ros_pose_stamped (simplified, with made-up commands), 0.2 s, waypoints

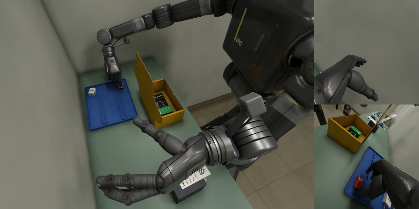R 533 -267 55, 1 0 -100, -15 99 0, 34, tips 15 13 124, 15 81 125, 6 44 74, -10 40 66, -21 39 60. L 490 307 407, 84 -54 -6, -54 -84 0, 96, tips 15 12 123, 21 -106 124, 4 -106 125, -13 -107 122, -28 -104 102. Base. Camera 457 438 676, -12 -62 -77, -98 19 0
right_pose: {position: {x: 0.5327, y: -0.2667, z: 0.0547}, orientation: {x: -0.076, y: 0.997, z: -0.001, w: 0.006}}
right_gripper: {position: 0.0339}
right_thumb: {thumb_x: 0.0154, thumb_y: 0.0131, thumb_z: 0.1243}
right_index: {index_x: 0.0154, index_y: 0.0805, index_z: 0.1248}
right_middle: {middle_x: 0.0062, middle_y: 0.0436, middle_z: 0.0741}
right_ring: {ring_x: -0.0098, ring_y: 0.0402, ring_z: 0.0662}
right_little: {little_x: -0.0213, little_y: 0.0390, little_z: 0.0598}
left_pose: {position: {x: 0.4901, y: 0.3072, z: 0.4074}, orientation: {x: 0.699, y: -0.203, z: 0.658, w: 0.193}}
left_gripper: {position: 0.0960}
left_thumb: {thumb_x: 0.0150, thumb_y: 0.0120, thumb_z: 0.1231}
left_index: {index_x: 0.0211, index_y: -0.1056, index_z: 0.1242}
left_middle: {middle_x: 0.0040, middle_y: -0.1062, middle_z: 0.1253}
left_ring: {ring_x: -0.0126, ring_y: -0.1069, ring_z: 0.1215}
left_little: {little_x: -0.0281, little_y: -0.1044, little_z: 0.1022}
base: {forward: 0.0000, left: 0.0000, turn_left: 0.000}

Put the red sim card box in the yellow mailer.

right_pose: {position: {x: 0.5325, y: -0.2699, z: 0.0515}, orientation: {x: -0.075, y: 0.997, z: 0.002, w: 0.002}}
right_thumb: {thumb_x: 0.0155, thumb_y: 0.0131, thumb_z: 0.1242}
right_index: {index_x: 0.0154, index_y: 0.0803, index_z: 0.1248}
right_middle: {middle_x: 0.0062, middle_y: 0.0436, middle_z: 0.0742}
right_little: {little_x: -0.0210, little_y: 0.0390, little_z: 0.0599}
left_pose: {position: {x: 0.4897, y: 0.3073, z: 0.4075}, orientation: {x: 0.698, y: -0.203, z: 0.658, w: 0.194}}
base: {forward: 0.0001, left: 0.0000, turn_left: 0.000}
